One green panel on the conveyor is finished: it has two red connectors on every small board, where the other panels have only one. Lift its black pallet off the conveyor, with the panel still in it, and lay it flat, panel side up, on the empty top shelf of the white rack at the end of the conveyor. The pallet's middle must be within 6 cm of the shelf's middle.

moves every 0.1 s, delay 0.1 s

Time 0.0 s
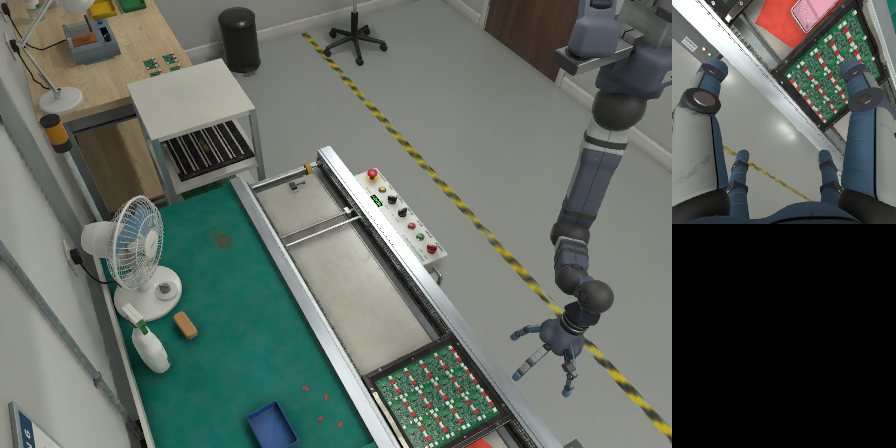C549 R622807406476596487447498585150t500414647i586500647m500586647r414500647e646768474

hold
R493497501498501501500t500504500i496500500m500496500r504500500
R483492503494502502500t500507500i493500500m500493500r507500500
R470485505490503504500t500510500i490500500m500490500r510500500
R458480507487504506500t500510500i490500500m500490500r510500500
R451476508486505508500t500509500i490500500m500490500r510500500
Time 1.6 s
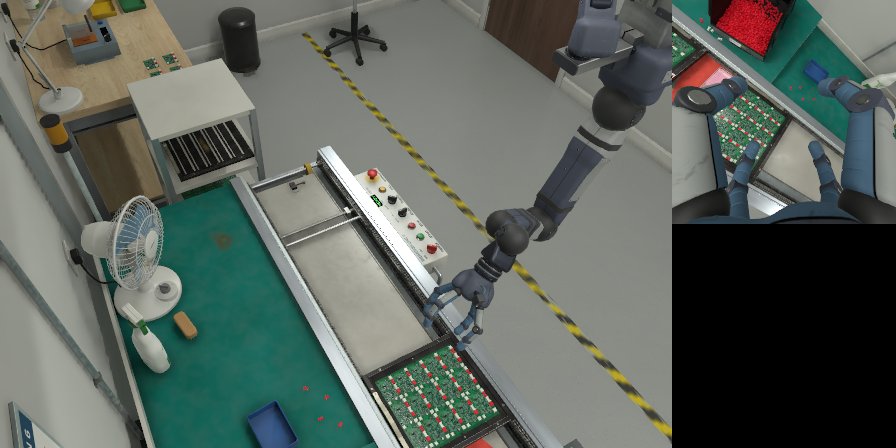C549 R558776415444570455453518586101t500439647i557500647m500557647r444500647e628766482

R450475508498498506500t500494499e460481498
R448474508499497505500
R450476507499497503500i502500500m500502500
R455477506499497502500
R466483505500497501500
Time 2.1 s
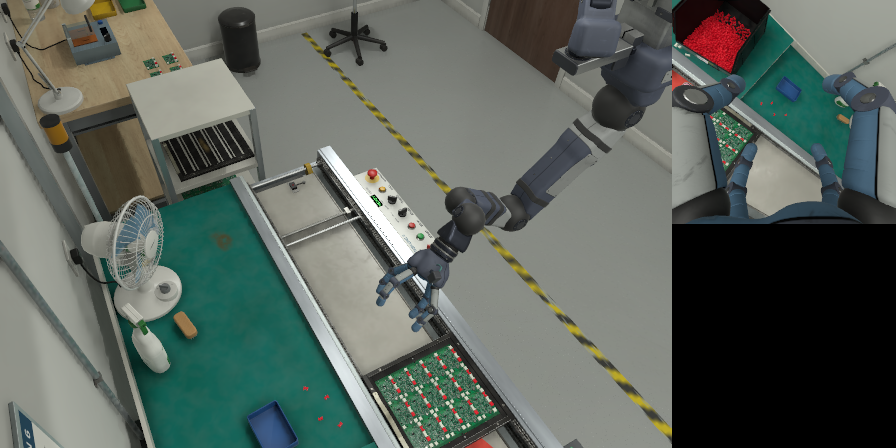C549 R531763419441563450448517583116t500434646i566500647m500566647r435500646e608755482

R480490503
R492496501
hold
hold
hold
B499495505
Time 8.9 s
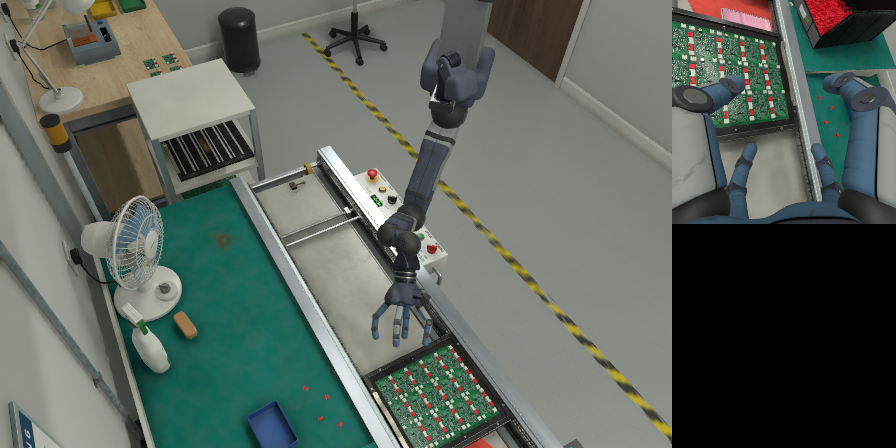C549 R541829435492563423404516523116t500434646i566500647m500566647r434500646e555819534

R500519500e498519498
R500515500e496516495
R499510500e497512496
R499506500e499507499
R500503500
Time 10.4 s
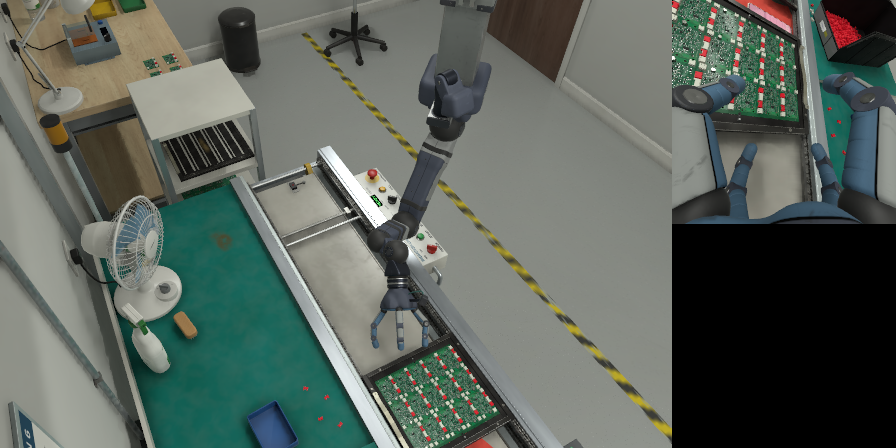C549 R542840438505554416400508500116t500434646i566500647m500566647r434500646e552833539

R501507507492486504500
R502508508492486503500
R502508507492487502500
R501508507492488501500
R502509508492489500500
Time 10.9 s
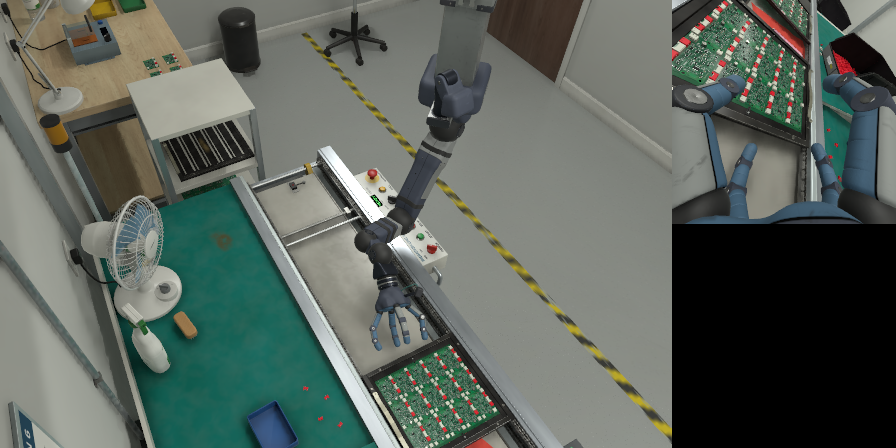C549 R544844442524542412403501474116t500434646i566500647m500566647r434500646e550836546

R502508507492490499500
R502509507491490498500
R501509507491491496500
R501509507492492495500
R501507506493495495500
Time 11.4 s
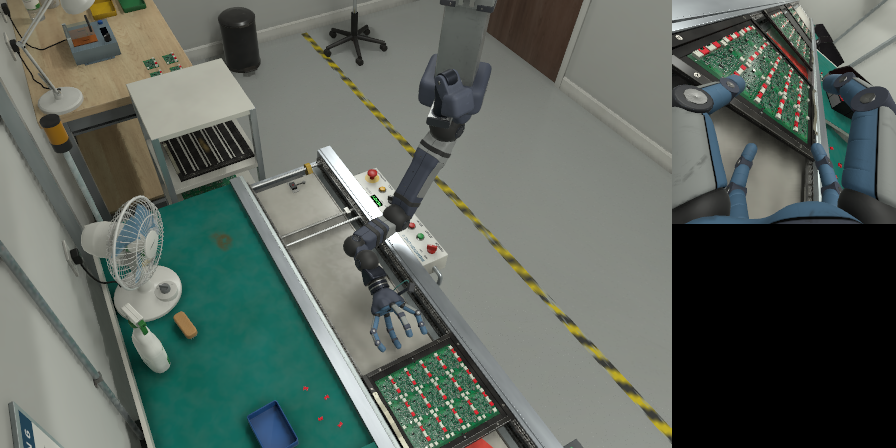C549 R545848446541527413409499458116t500434646i566500647m500566647r434500646e546836549

R502505503494497496500
R503505499496498497500
R504505493
R506503488499500499500
R509501485
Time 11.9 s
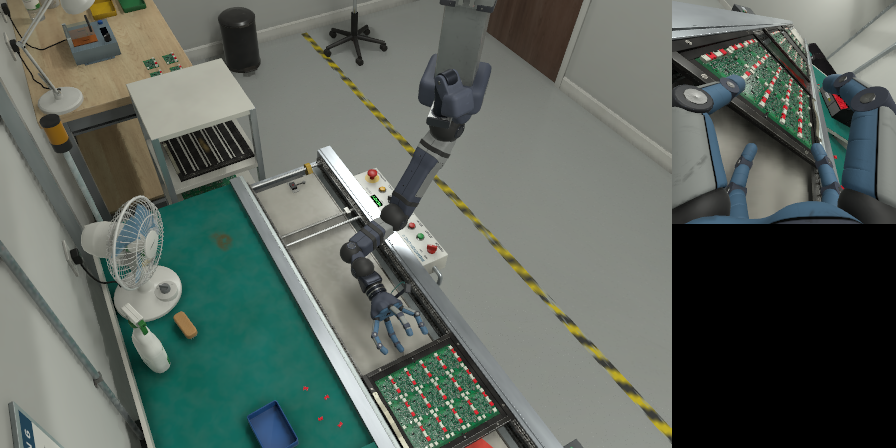C549 R547850445546518413412500453116t500434646i566500647m500566647r434500646e545835549

R510500483498500499500
R509500481497500499500
R509501481497500498500
R510500482496500498500
R509500484496501498500
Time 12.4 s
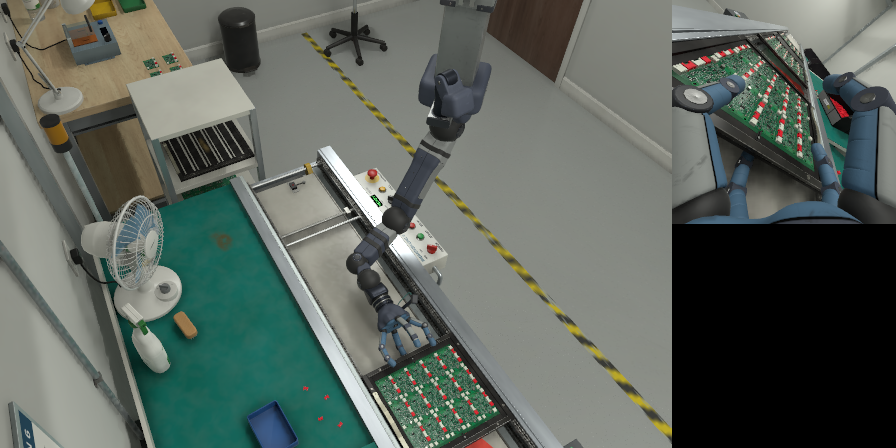C549 R552850435546512412412500453116t500434646i566500647m500566647r434500646e546832543

R508500486497501498500
R506500488498500499500
R504500491498500499500
R502500495
hold
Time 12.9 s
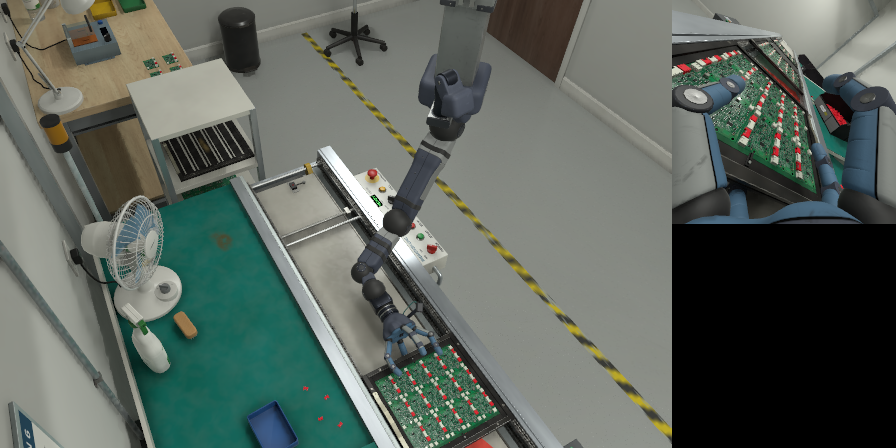C549 R555850429546506412411500454116t500434646i566500647m500566647r434500646e546828537

hold
hold
Rt500505500i497500500m500497500r504500500
Rt500509500i493500500m500493500r508500500
Rt500511500i490500500m500490500r511500500
Rt500509500i489500500m500489500r511500500
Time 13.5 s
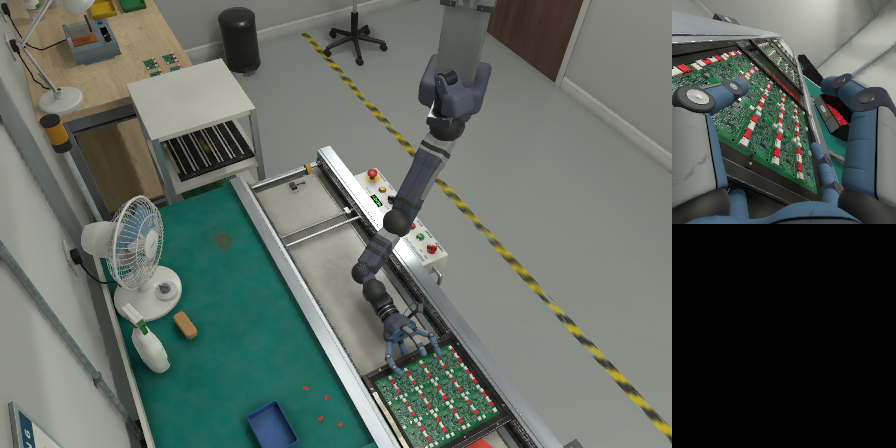C549 R555850429546507412411500454106t500440646i562500647m500562647r439500646e546828537

Ri489500500m500489500r500500501
Rt500504500i488500500m500488500r499500500
Rt500504500i488500500m500488500
Rt500507500i488500500m500488500
Rt500509500i488500500m500488500
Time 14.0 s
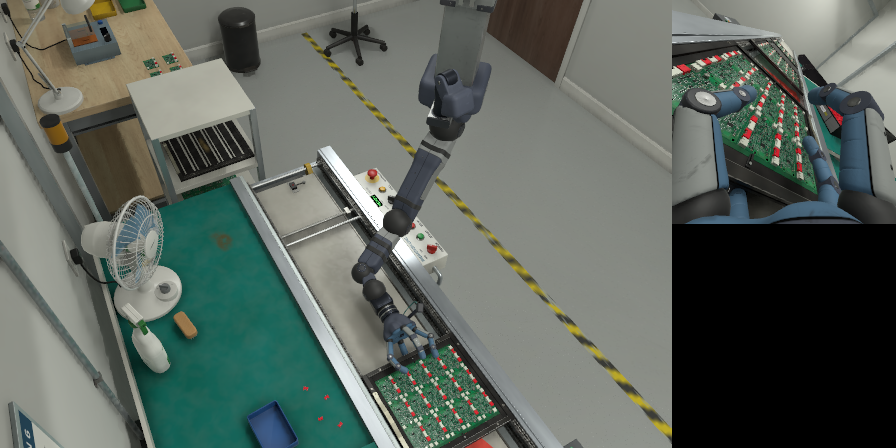C549 R555850429546507412411500454080t500449646i545500647m500545647r438500646e546828537

Rt500510500i488500500m500488500
Rt500511500i495500500m500495500
Rt500511500i495500500m500495500
Rt500502500i498500499m500498499r502500500
Rt500502499i489500497m500489497r512500500
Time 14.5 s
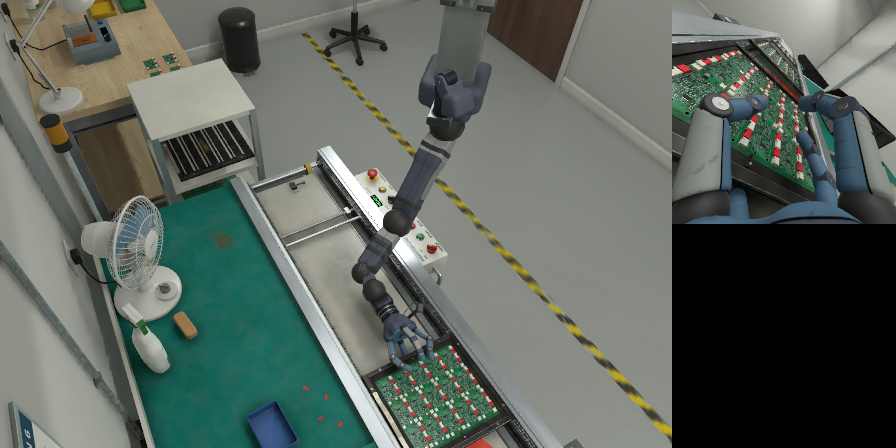C549 R555850429546507412411500454052t500465646i533500647m500533647r439500646e546828537

Rt500509496i479500492m500479492r525500498
Rt500519492i470500485m500470485r538500493
Rt500517493i476500487m500476487r537500493
Rt500515494i481500491m500481491r538500490
Rt500510498i488501497m502489497
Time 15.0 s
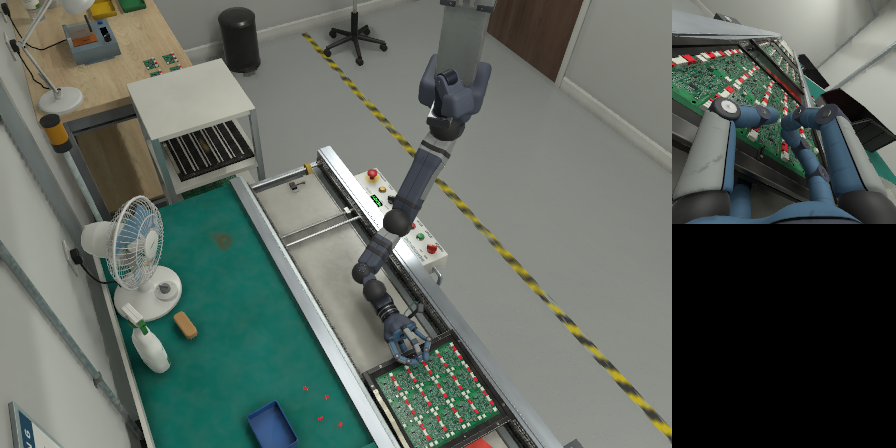C549 R556851429546507412411500454008t500482639i507498635m497506635r461500645e546828537

Rt500504501i493503500m503494501r517500495
Rt500485508i525503511m503526511r502500504
Rt500484507i526502509m503532510r502500504
Rm503526507r504500503
Ri511501502m502510502r512499499
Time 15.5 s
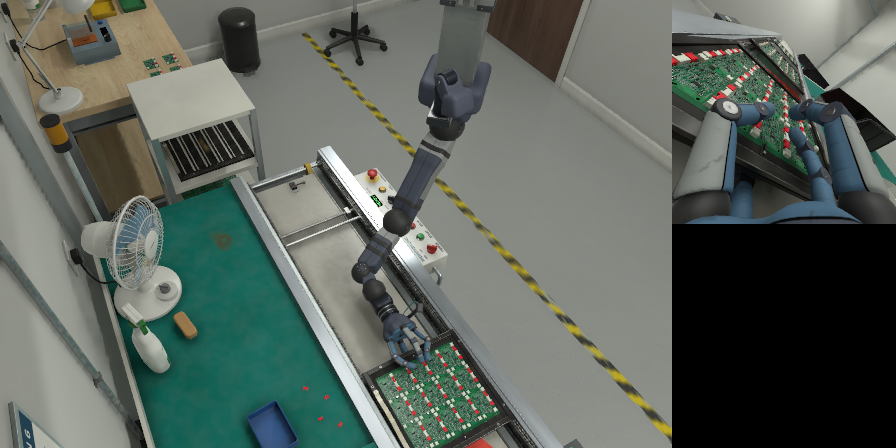C549 R555851429546507412411500454038t500473646i524499645m498526646r459500649e546828537

Rm501500500r517499498
Rr520499496
Rr522500495
Rt500502500i498500500m500498500r516500495
Rt500506500i495500500m500495500r511500496
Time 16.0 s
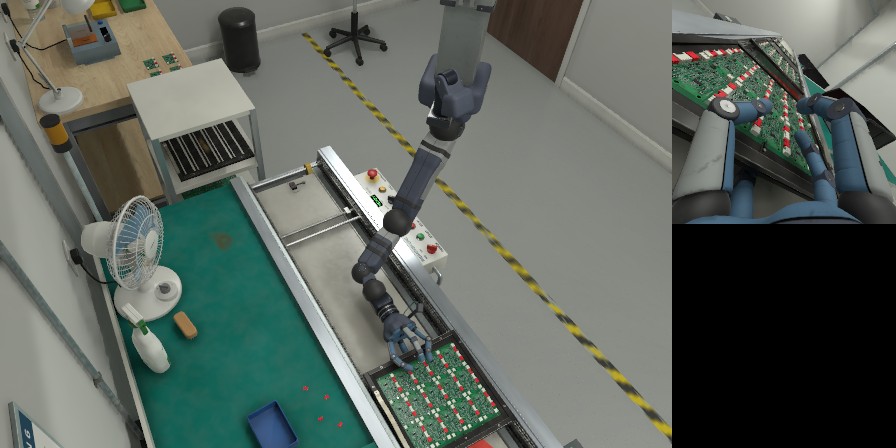C549 R555851429546507412411500454044t500470647i530500646m500530647r462500650e546828537

Rt500509500i491500500m500492500r508500497
Rt500505500i489500500m500490500
Rt500505500i495500500m500495500r508500497
Rt500504500i495500500m500495500r508500497
Rt500504499i496500498m500496498r515500496
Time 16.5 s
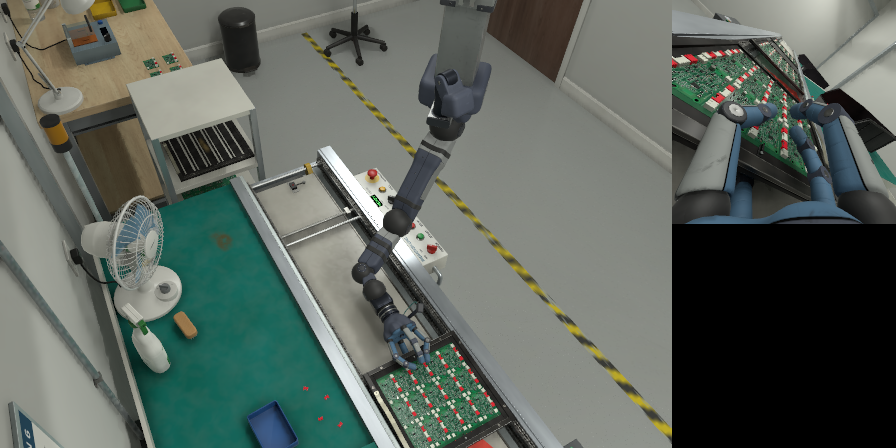C549 R555851429546507412411500454027t500478647i521500647m500521647r457500649e546828537

Rt500509495i486500493m500486493r529500492
Rt500516490i476500485m500476485r542500484
Rt500518489i474500483m500474483r545500480
Rt500512492i483500488m501482488r535500482
Rt500511494i483500490m502485491r530500485
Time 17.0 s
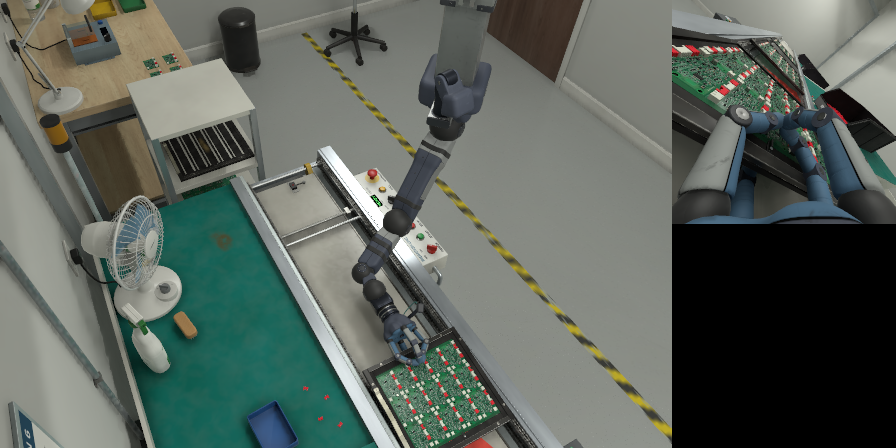C549 R555851429546507412411500454000t500491640i506500639m497505638r471499645e546828537

Rt500510495i484500490
Rt500509495m504489494r529501486
Rt500508495i485499491m504490494r528502487
Rt500507496i487499492m504492495r525502488
Rt500505496i489499493m504494496r523502489
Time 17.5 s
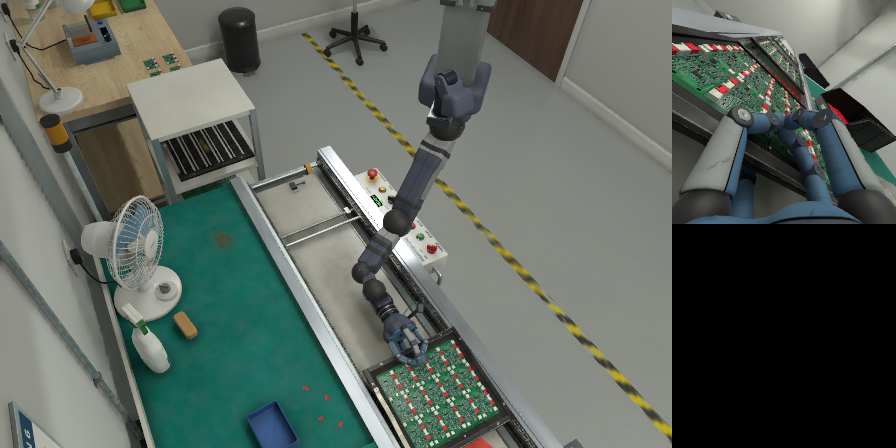C549 R555851429546508412411499454000t500492641i507501640m496503638r472498645e546828537

Rt500507495i486499491m504491494r526502487
Rt500510494i483499489m504488492r529502485
Rt500510494i483499488r530502485
R500497499
R500495499498500498500t500510493i483499488m504488491r530502484
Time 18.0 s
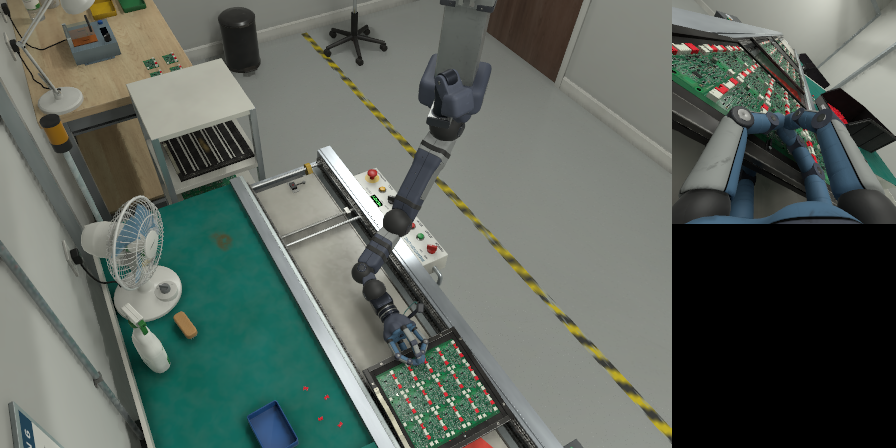C549 R555851429546508412411499454000t500492641i506501640m496503638r472498645e546828537

R500494499497500497500
R500492499497500497500
R500490499496500498500m504488492
R501489500495500497500
R500485500494500496500
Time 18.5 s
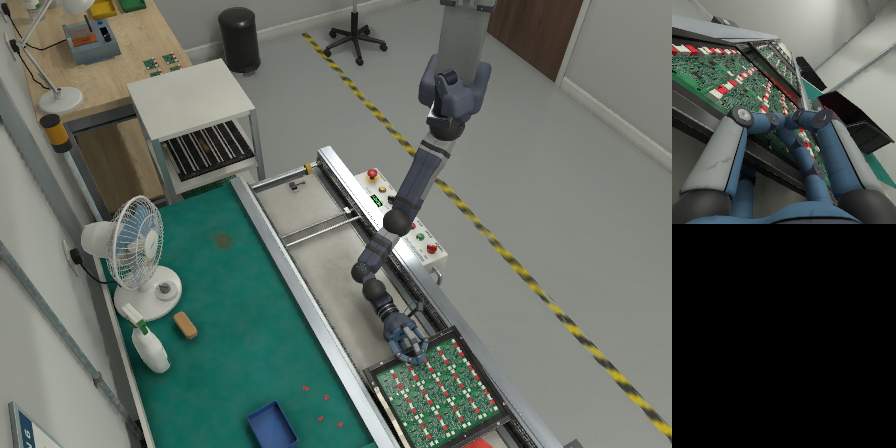C549 R555848429546505412411499453000t500492641i506501640m496503637r469498646e546828537

R500483499493500496500
R500482499492500496500
R501481499492500496500
R501480500491500496500r538501483
R501481499491500496500
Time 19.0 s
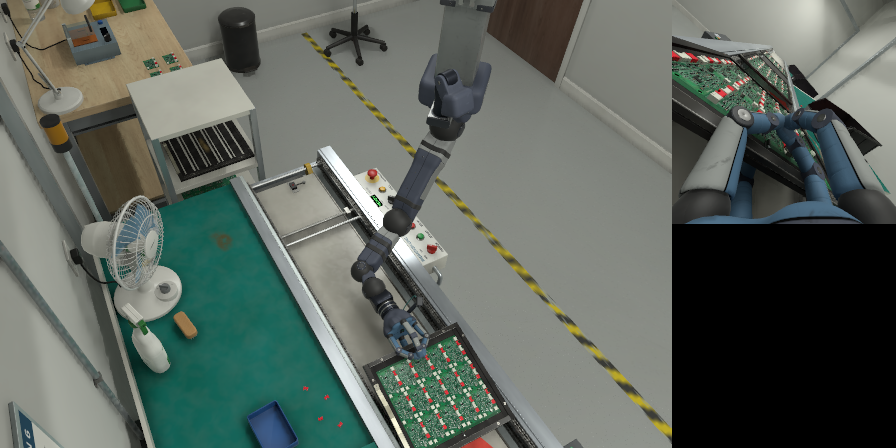C549 R555841429546496412411499453000t500492641i506501640m496503637r464499646e546828537

R501482499492500496500
R502484500493500497500
R502487500
R501490500495500498500
hold
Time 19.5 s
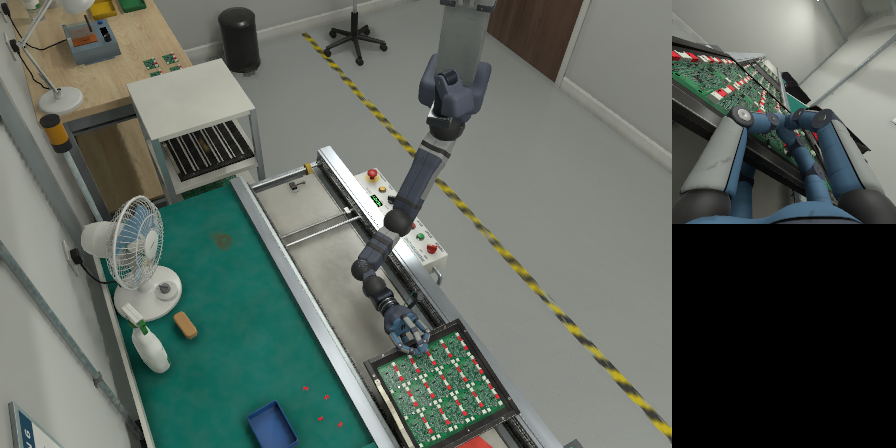C549 R555834429546490412411498454000t500492641i506501640m496503637r464499646e546829537

hold
hold
hold
R502495499495500497500
R502494499
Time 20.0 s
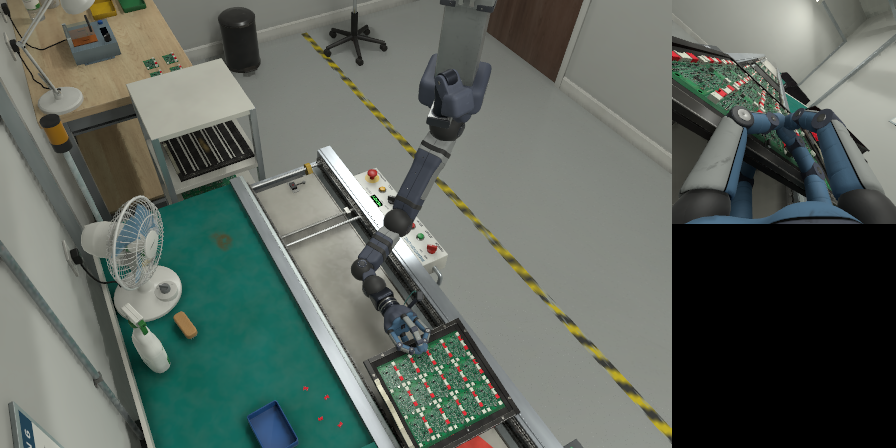C549 R555834429546490412411498454000t500492641i506501640m496502637r464499646e546829538

R502493499
hold
hold
R501493499495500498500
R501490499
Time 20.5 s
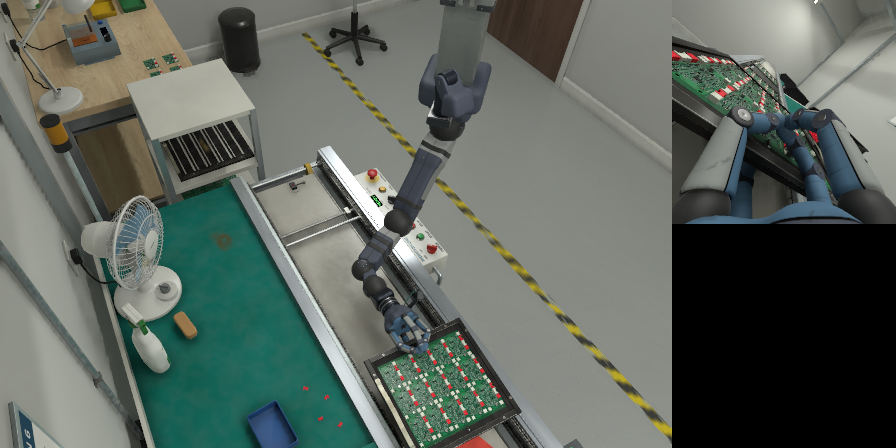C549 R555833429546489412411499454000t500492641i506501640m496502637r463499646e547829538

R501486499494500498500
R501484500494500498500
R501481500494500497500
R501478499493501497500
R500474499493502497500
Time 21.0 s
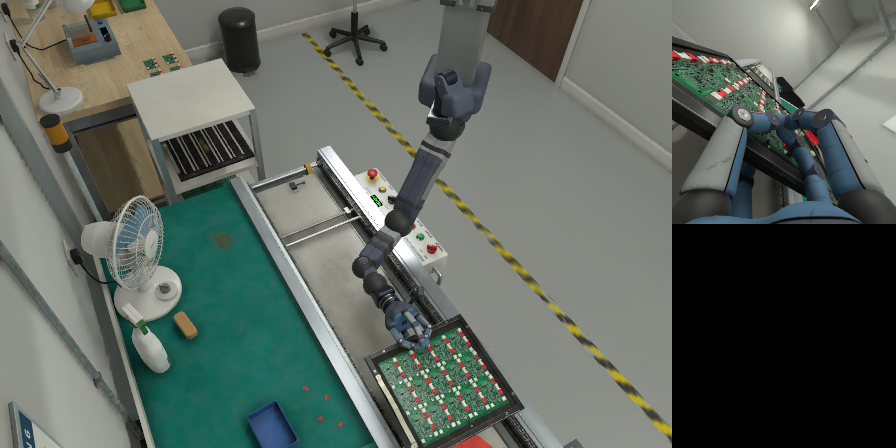C549 R555827429546485412411498454000t500492641i506501640m496502637r463499646e547830538

R500471499493502497500
R499469499493503497500
R499466498492503497500
R498464499493504497500
R498464499494505497500
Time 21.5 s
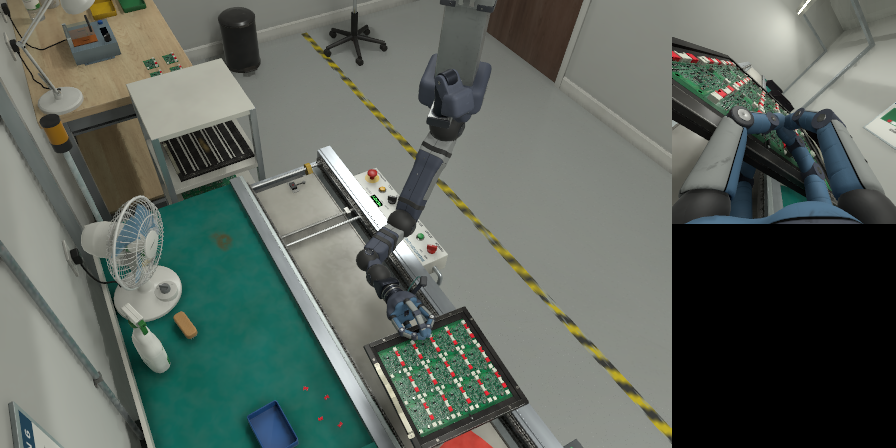C549 R555812429541480411409497458000t500492641i506501640m496502637r463499646e550832540

R498465499494505498500
R498464498494505498500
R497463498494505498500
R498464498495504498500
R498468499496504498500
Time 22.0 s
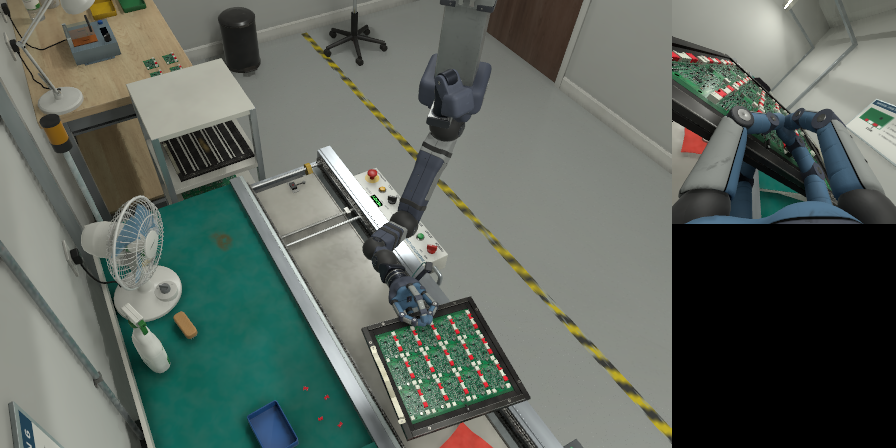C549 R553795428533477408406496467000t500492641i506502640m496502637r463499646e552833539

R499471499496504498500
R499476499496503499500
R499479498495502499500
R499483498495502499500
R499487499
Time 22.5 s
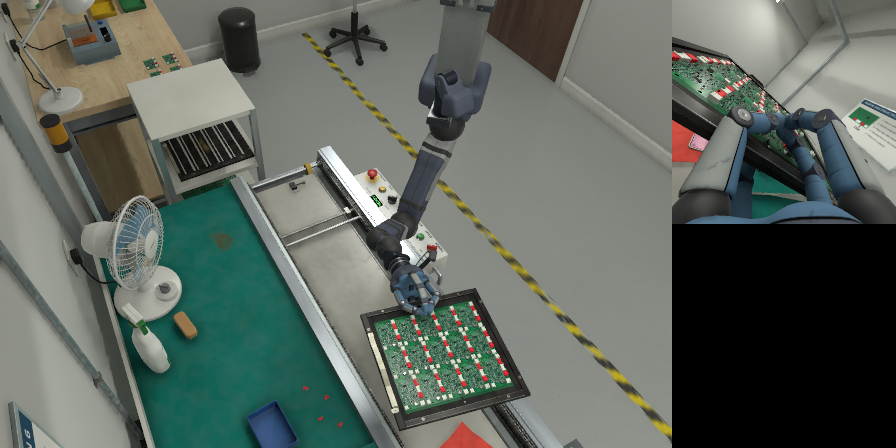C549 R552783428528477407404497472000t500492641i506502640m496502637r463499646e551830537

hold
R500496499
hold
hold
hold
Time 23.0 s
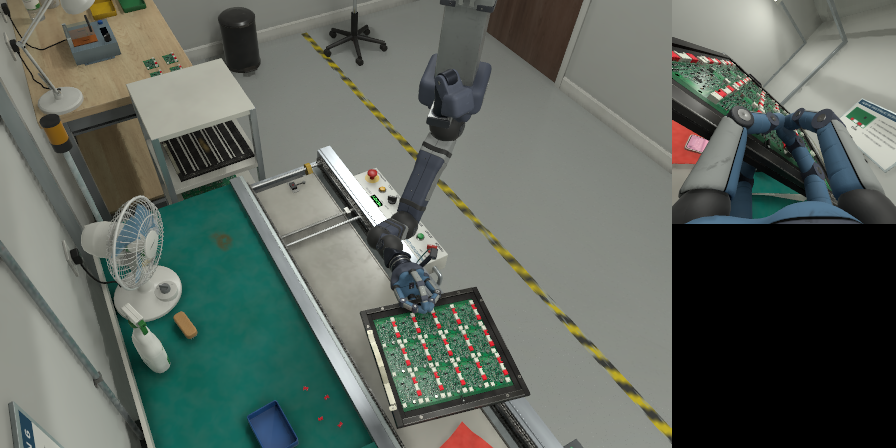C549 R552782428527477406404496473000t500492641i506502640m496502637r463499646e551830536

hold
hold
R500497498
hold
R500497499
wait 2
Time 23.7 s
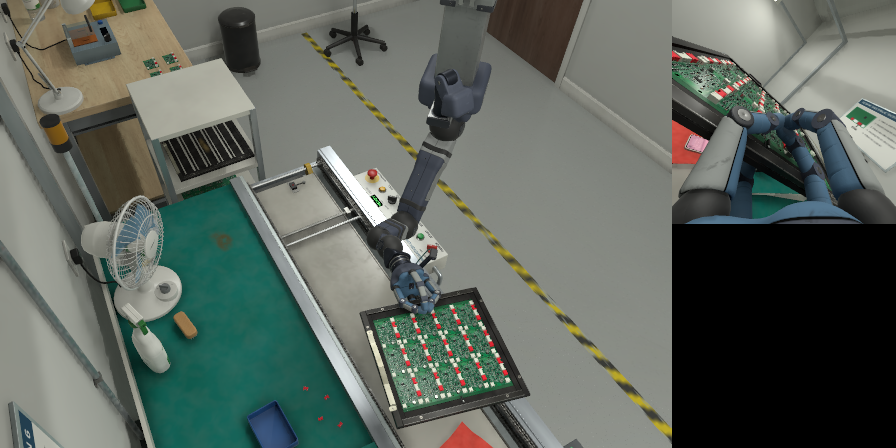C549 R552782428527477406404496473000t500492641i506502640m496502637r463499646e551830536

B499499499
B495496497
B489492493
B482487489
B476483485
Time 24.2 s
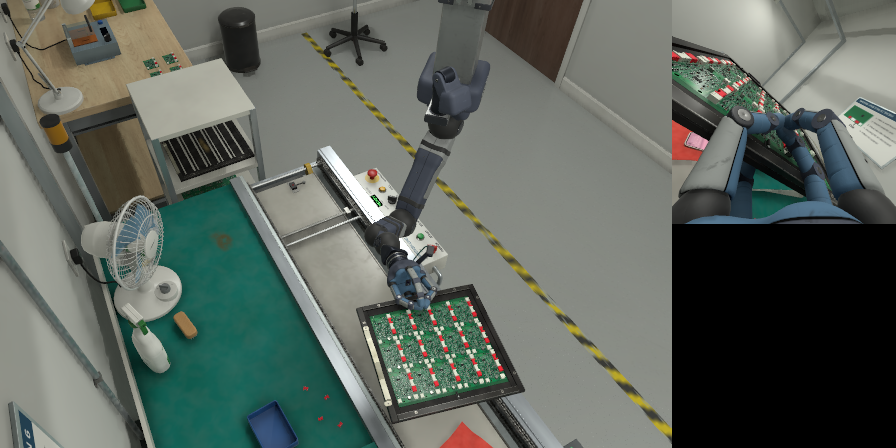C549 R549782432526477406403496474000t500492641i506502640m496502637r463499646e550830539

B471479482
B466475479
B460471477
B456468474
R500497500 B452465471
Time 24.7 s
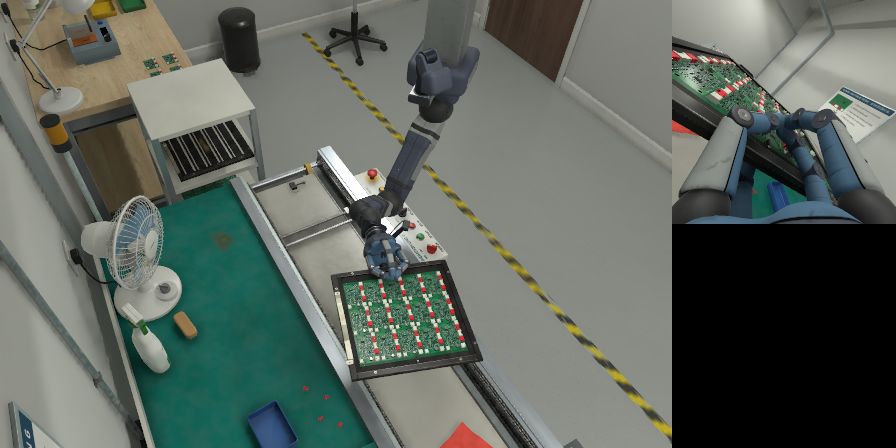C549 R531782456519477404402496482000t500492641i506502640m496502637r463499646e541830561

B448463469
B445461467
B443460466
B442459465
B441458464
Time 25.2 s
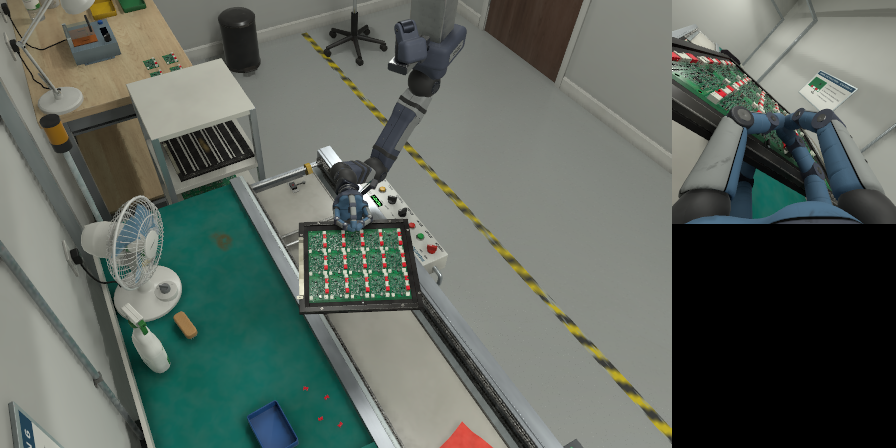C549 R508782497507477403400496494000t500492641i506502640m496502637r463499646e530830599

B440458463
B440458464
B441459465
B443459466
B445461467
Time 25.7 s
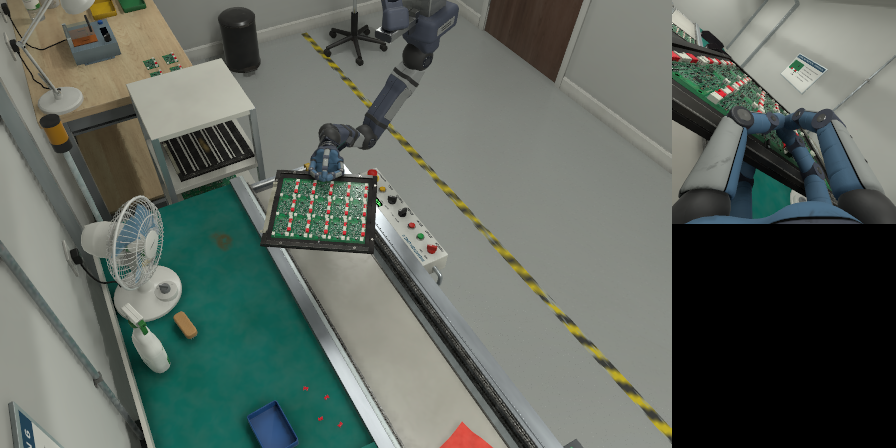C549 R488782546494477403400496507000t500492641i506502640m496502637r463499646e523830643

B448463468
B452466470
B456468473
B460471476
B465474479
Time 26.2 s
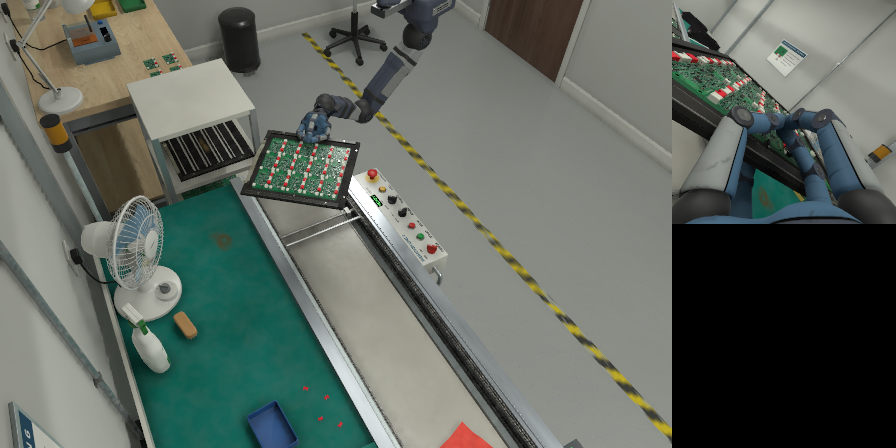C549 R476782587483477404402496518000t500492641i506502640m496502637r463499646e522830682

B470478482
B476482485
B481487489
B487491492
B494495496
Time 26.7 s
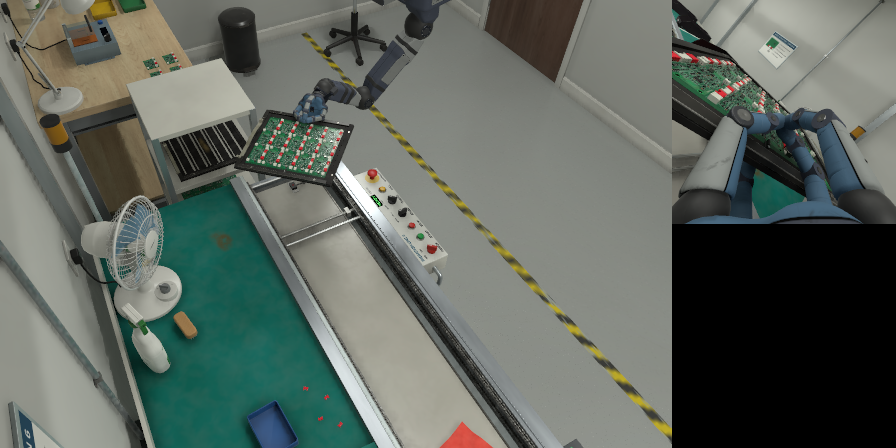C549 R472782610478477405403496524000t500492641i506502640m496502637r463499646e524830703

hold
hold
hold
hold
hold
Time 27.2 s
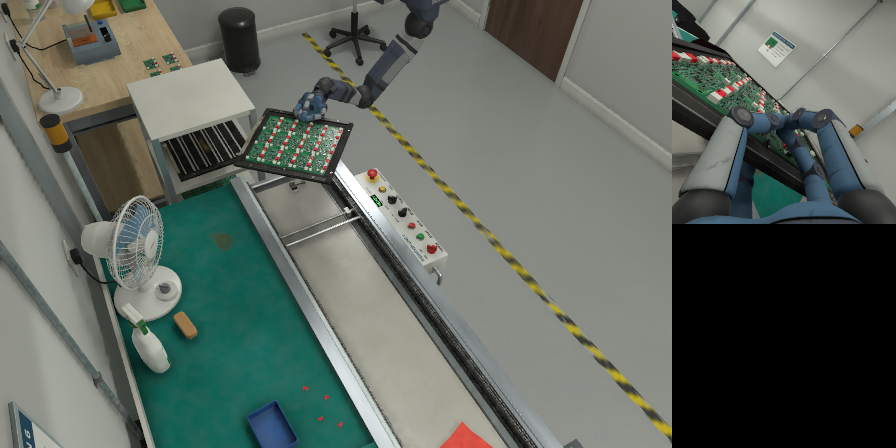C549 R471782611477477405403496524000t500492641i506502640m496502637r463499646e524830705

hold
R499497499
R498498501496501501500
R496497505
R494497509496502501500
R491496511496503501500
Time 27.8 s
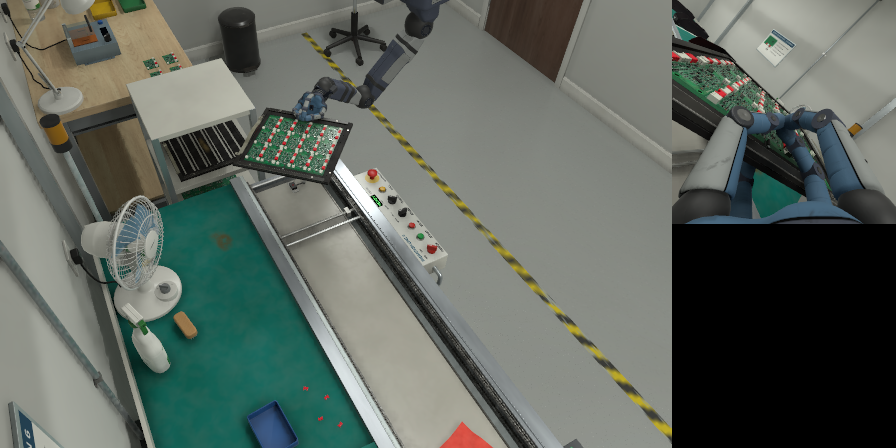C549 R471782612476477405403497525000t500492641i506502640m496502637r463499646e524830706

R489497514495504501500
R488496517495505501500
R486496521496506501500
R483497524496507501500
R481497527496508501500
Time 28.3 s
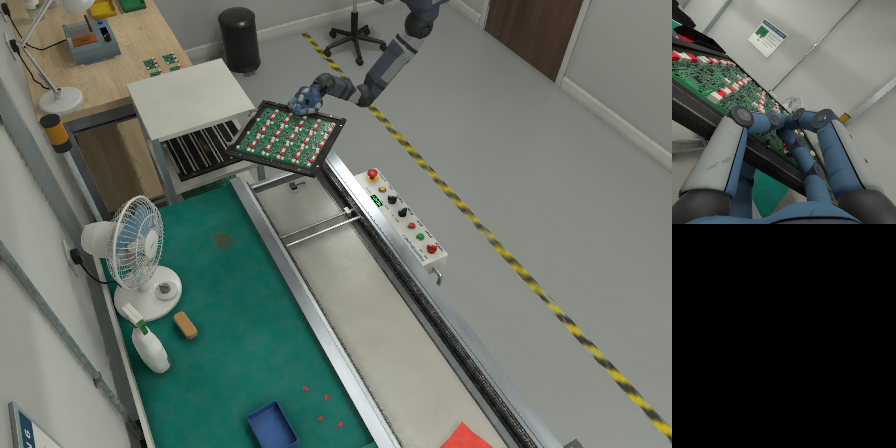C549 R466782620470477407405497532000t500492641i506502640m496502637r463499646e524832711

R479497530496508501500
R479497531496508502500
R479497531496508502500
R479498531496509501500
R478498531496509501500
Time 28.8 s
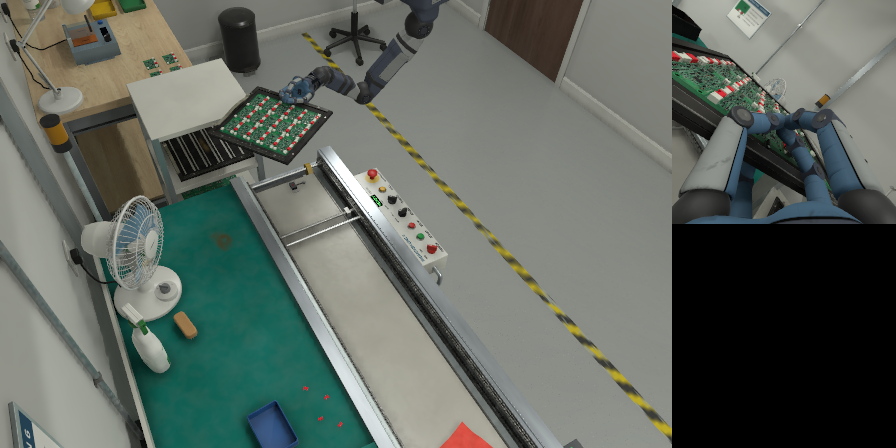C549 R455782636457478413411497545000t500492641i506502640m496502637r463499646e524834718

R478498531496509502500
R478499531496508502500i484498489m504489492r539501482
R478498531496508502500i484498489
R478499531496508502500t500510494
R478500531496509502500
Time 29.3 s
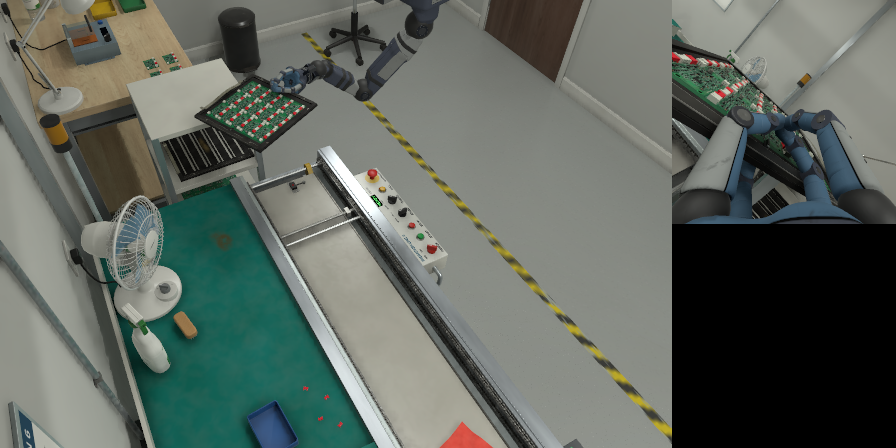C549 R442783655442478422420498560000t500492641i505502640m495501637r462498646e524835725

R479500531497509503500
R478500531497509503500
R478501531497508502500
R478501531496508502500
R478502531496509503500
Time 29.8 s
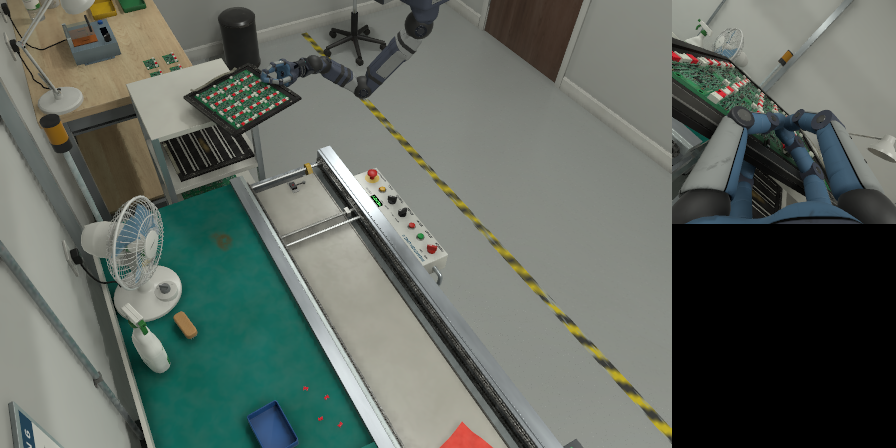C549 R431785673430479432430498572000t500492641i505502640m495501637r462499646e524835730

R478503531497509503500
R479503531497509503500
R480503529497508503500
R482503525497507503500
R484502522498506503500
